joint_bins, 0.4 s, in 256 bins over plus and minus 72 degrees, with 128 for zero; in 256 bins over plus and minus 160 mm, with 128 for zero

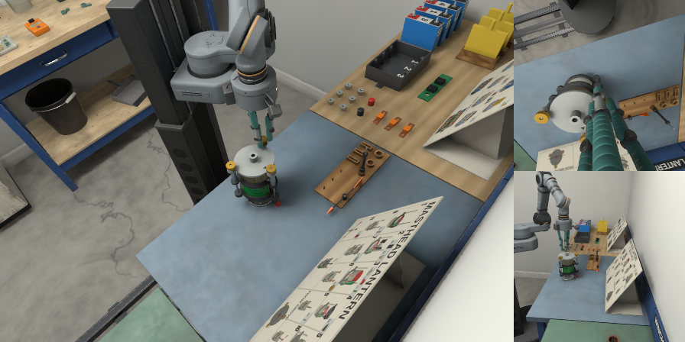R joints -8 83 11 116 -17 62 92, 294 -266 1020, -1 0 -100, 6 100 0, 24. Torso joints 775. Base. Camera 512 -845 1667, -25 57 -78, 96 25 -12

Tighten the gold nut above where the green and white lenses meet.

128 128 128 128 128 128 128 71 128 128 128 128
